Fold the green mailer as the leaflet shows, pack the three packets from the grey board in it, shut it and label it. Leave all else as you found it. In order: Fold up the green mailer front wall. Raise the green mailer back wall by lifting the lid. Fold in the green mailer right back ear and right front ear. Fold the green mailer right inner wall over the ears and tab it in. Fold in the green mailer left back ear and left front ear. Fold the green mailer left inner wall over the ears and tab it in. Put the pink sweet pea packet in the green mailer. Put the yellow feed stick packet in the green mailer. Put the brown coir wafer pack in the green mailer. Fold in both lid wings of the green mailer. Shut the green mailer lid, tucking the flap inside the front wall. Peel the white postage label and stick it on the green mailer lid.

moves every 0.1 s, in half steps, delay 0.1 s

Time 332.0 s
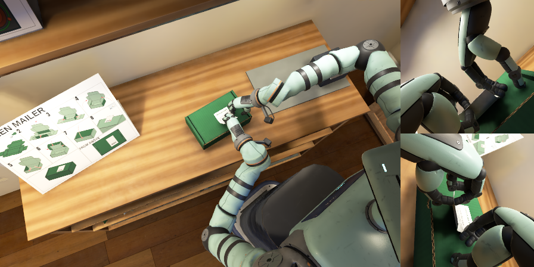C571 R529734351498600501403498524021t513523604i518556605m504556605e621675369 L517731340470581551541559431000t515466590i516458592m505462553e504728238

L499496496
hold
hold
R504504499499506496500 L499496498
R505494503499510496500m499508503
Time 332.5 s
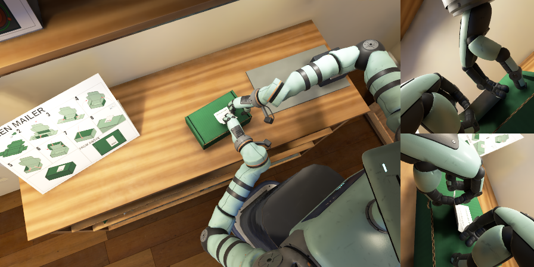C571 R529734350499600501403499525021t513523604i518556605m503557606e621674369 L517731340469579553541562432000t515467590i516458592m505462553e504728238

R506482511499504496500 L500498500
R504476520499492498500i500501500m500504501
R493480530499472498500m501496498 L502498499
R479488540499456498500m501493497
R471498545500452500500
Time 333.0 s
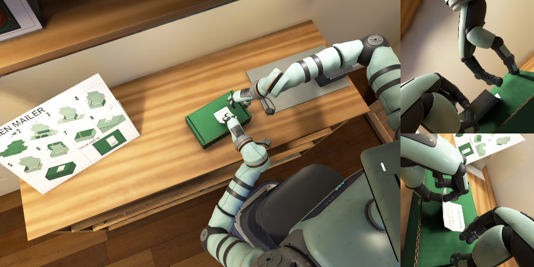C571 R528730358501600500400501508023t513523604i518556605m503560606e621669370 L517731340469579553541562432000t515467590i516458592m505462553e504728238

R469506542501454502500
R478512528501464502500
R488516514501478502500
R495516504
R499516498
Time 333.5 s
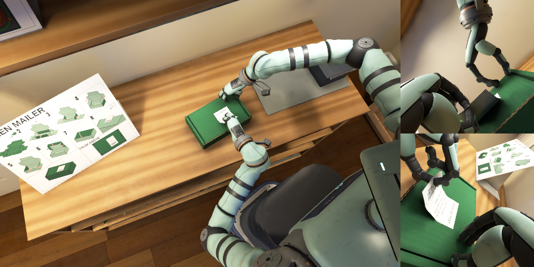C571 R522734365500600499402500481021t513523604i518556605m504556605e615672369 L517731340469579553541561432000t515467590i516458592m505462553e504728238

hold
Rm500501501
hold
hold
Rt500500501 L498496501497500499500
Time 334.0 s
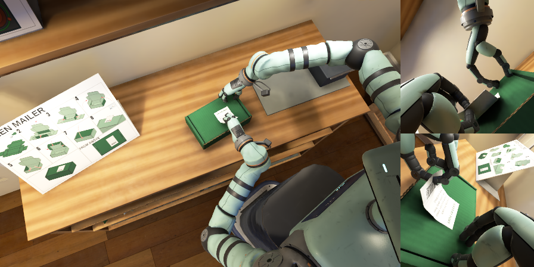C571 R522734365499600500402499481021t512522604i518555605m504556605e615673369 L517731340469579553541562432000t515467590i516458592m505462553e504728238

L497494503495500497500
Ri500502501m500502502 L496492506492498496500
L494490506491498497500
L494490506490500495500
L494490508490500495500
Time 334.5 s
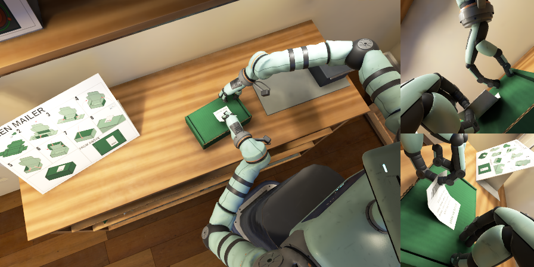C571 R522734365499600500402499481020t513522605i518556605m504555605e615672369 L516729342471584547543555428000t515467590i516458592m505462553e505728241

R504514499 L494492508490500495500
Rm499503501 L494492508490500495500
L494492508490500495500
Rt501499500i501502500 L496492508492500494500
Rm500503501 L496492508492500494500e499494517
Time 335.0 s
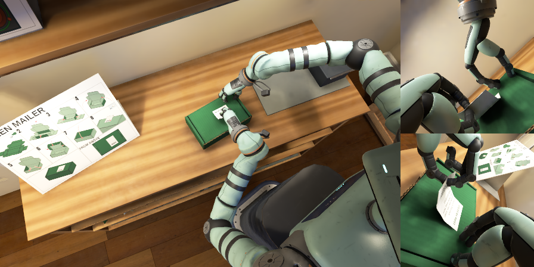C571 R522734365499600500402499481021t512523605i518556605m503556605e615673369 L515727344477589538546545423000t515467590i516458592m505462553e507727246

Ri501502500 L496490506492500494500
L496488506
R501514497m500503502 L497488505497500499500
L498490501
Ri500502500m500504502 L498490501e490492508
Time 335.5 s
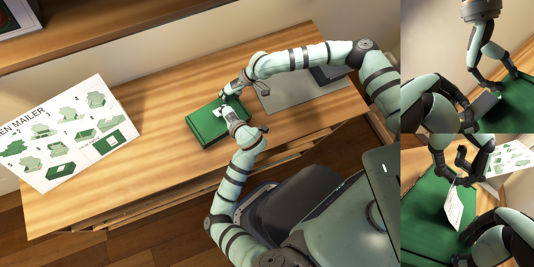C571 R522734365499600500402499481021t513523604i518556605m503556605e615673369 L514725345479591535547541422000t515467590i516458592m505462553e507726249

L498492501e487490506
Ri499502501 Le495494504
Rt500499500
hold
Ri499501500m500505502
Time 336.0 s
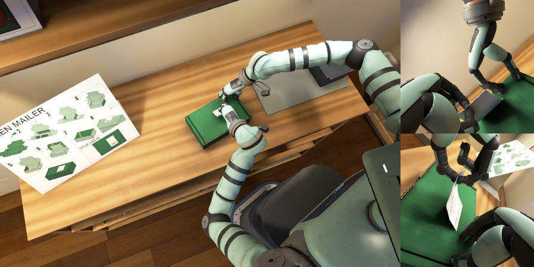C571 R522734365499600500402499481022t512522604i518557606m503556605e615673369 L514724345478591535547541422000t515467590i516458592m505462553e505725250

R504508499t501499500
R503496497501498497500i500501500
R501478497501496497500 L500496500505500503500
R497460497500494500500t500501500i500499500 L501492497513500506500
R494460496500492500500t500499500i500501500m500500499 L501488496520500510500
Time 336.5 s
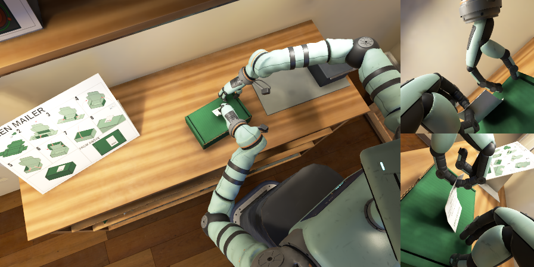C571 R521730365500600500402500478025t513521604i518558605m503560607e615670369 L514724346477589539546545424000t515467590i516458592m505462553e504725249

R491474492500490500500m500499499 L499488498523498513500
R489486491500490500500 L498492501526498515500
R487494492500492500500m500499499 L497498503528500516500e478494484
R487496492500492500500 L497504505526502515500
R487496492500492500500 L499506503521502512500
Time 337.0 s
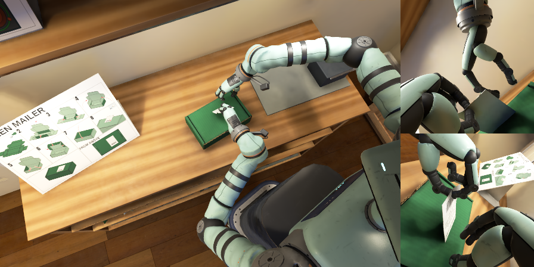C571 R518726363500600500405500469025t513521604i517559605m503559605e612670368 L513723347464572560537570439000t515467590i516458592m505462553e500724244

R486496490502492499500 L501510497513500508500
R489496491500492500500 L504518492501500502500
R489496491500492500500 L505522490494500496500
R488498489500492500500 L505522490492500494500
R488502489500492500500t500499500m500501500 L505520490490500495500
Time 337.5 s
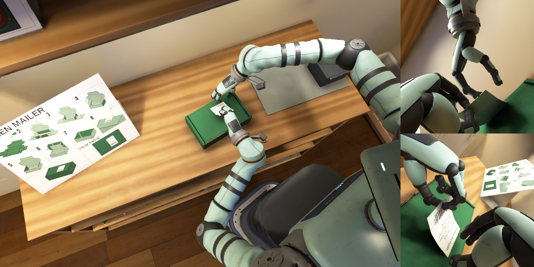C571 R514726361500600500408500461025t513521604i517559605m503558605e607671367 L514729346464573559538569438000t515467590i516458592m505462553e501726241

R491504490500494500500 L505518490490500495500
R493504492500496500500 L504514492489500493500e501500502
R493504492 L503510495489500493500e499498504
R493506492503498501500 L503506497492500496500e501500504
R495506491503496501500 L503502497
